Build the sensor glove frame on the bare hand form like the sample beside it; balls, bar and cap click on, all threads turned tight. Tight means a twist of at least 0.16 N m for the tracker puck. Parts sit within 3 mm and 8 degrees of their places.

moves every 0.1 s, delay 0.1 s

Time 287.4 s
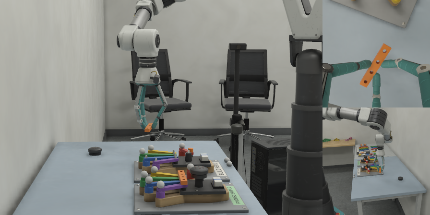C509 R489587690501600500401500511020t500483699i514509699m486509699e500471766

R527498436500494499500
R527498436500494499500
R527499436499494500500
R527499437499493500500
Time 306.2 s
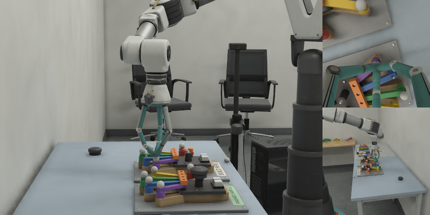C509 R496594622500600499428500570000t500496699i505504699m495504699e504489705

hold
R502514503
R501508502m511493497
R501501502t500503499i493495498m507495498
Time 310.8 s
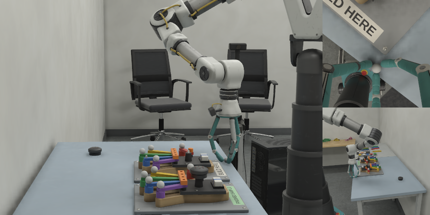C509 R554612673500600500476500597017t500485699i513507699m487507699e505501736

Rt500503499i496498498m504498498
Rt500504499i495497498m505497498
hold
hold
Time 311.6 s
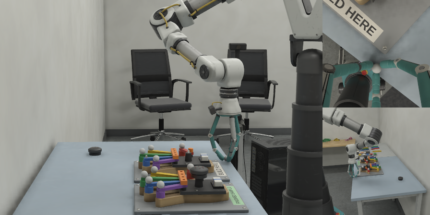C509 R554609673500600500476500597015t500487699i513507699m488507699e504500736

R483452489
R472452482
R461460475e488472502
R454470471e490476498
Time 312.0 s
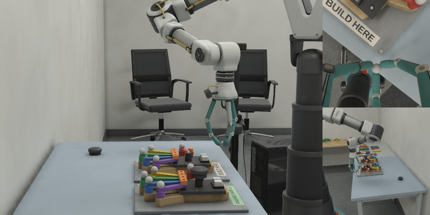C509 R548593669500600500476500597015t500487699i513507699m488507699e500491738

R449481467e492481495
R446488466
R445494465
R444497465
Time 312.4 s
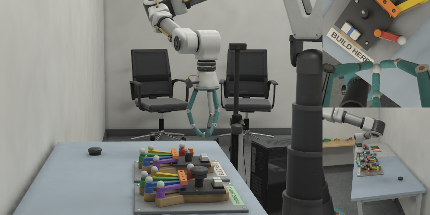C509 R533587659500600500476500597015t500487699i513507699m488507699e498486736

R444498465
R445498465
R445499465
R446500466m504499499
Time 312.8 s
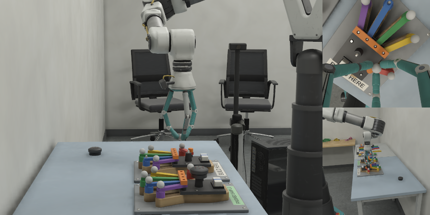C509 R513587647501600501476500597015t500487699i513507699m488507699e498485730

R448500468
R454501471
R464503478
R475504484
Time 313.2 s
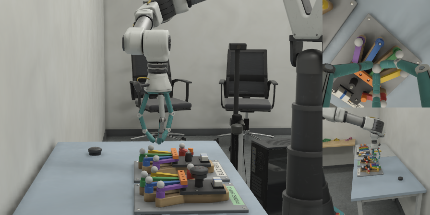C509 R494587635501600501476499597015t500487699i513507699m488508699e499486718

R487503491
R495501496
hold
hold
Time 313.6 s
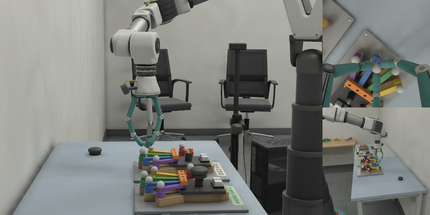C509 R489589632500600500476500597015t500487699i513507699m488508699e500487715

hold
R502505500
R502511500m504497499
R502515500
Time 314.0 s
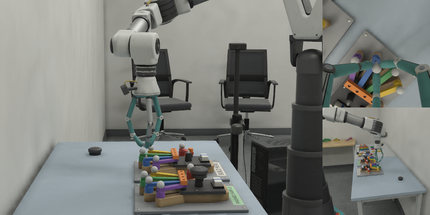C509 R489590632500600500476500597015t500487699i513507699m488508699e500487715

R502515500
R502513500
R502510500
hold
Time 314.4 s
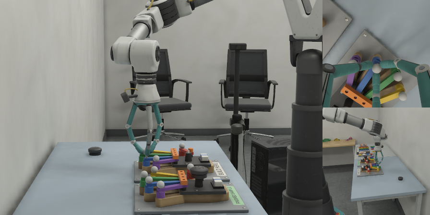C509 R489595632500600500476500597015t500487699i513507699m488507699e501489714

hold
R501499500
hold
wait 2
R502500500t500507497i491495497m509495497
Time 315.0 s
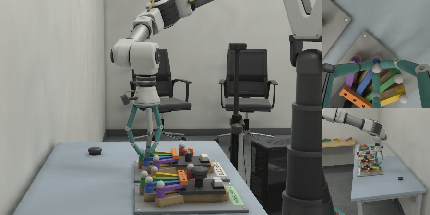C509 R489596632500600500476500597015t500487699i513507699m488507699e502490714

R502501500
Rt500502499i497498499m503498499
R501500500t500499501i501500500m499500500
Rt500498501i502501500m498501500
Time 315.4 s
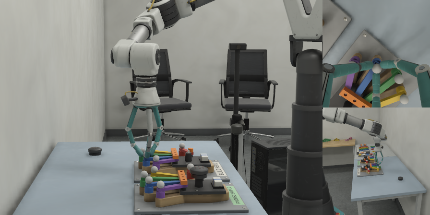C509 R489597632500600500476500597016t500486699i513508699m487507699e502491713

Rt500498500i502501500m498501500
Rt500497500i502501500m498502500
Rt500496500i502501500m498502500
Rt500496500m498501500
